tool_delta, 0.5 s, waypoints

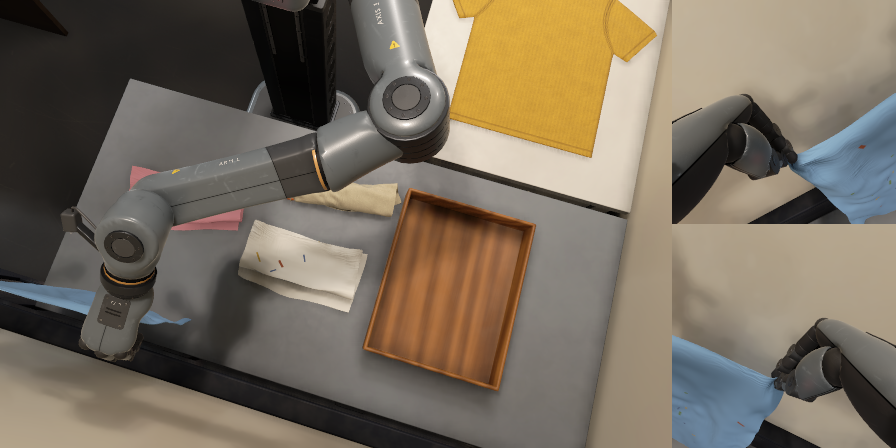R -553 732 63, 13 97 -22, -30 -18 -94, 0, tips 16 44 123, 24 51 125, 6 48 125, -13 48 121. L -319 744 -6, -18 97 -13, 29 18 94, 0, tips 11 -47 121, 23 -41 121, 6 -54 127, -13 -48 121. Base. Camera 1165, 0 98 20, 100 0 0

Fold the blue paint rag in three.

R492478527500499500501t504525488i499485492m500491495r500500500 L498521529500500500500t508481491i500508496m500513494r500500500 B500500500
